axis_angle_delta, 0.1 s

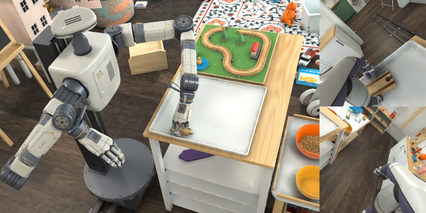R 356 -396 1073, 0 0 -100, 100 0 0, 96, tips 15 -12 123, 21 106 124, 4 106 125, -13 107 122, -28 104 102. L 475 -18 829, 0 -1 -100, 6 100 -1, 45, tips 15 -17 124, 24 -77 125, 6 -77 125, -10 -40 66, -21 -39 60. Base. Camera 920 -946 2069, -34 60 -72, 92 37 -13

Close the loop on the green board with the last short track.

right position: 0.0 0.0 0.0
left position: -0.1 0.1 -0.6; rotation: -0.05 -0.09 -0.99 0.3; gripper: 4.7; thumb: 0.0 0.1 0.0; index: 0.0 0.0 0.0; middle: 0.0 0.0 0.0; ring: 0.0 0.0 0.1; little: 0.1 0.0 -0.1
base: 0.0 0.0 0.0
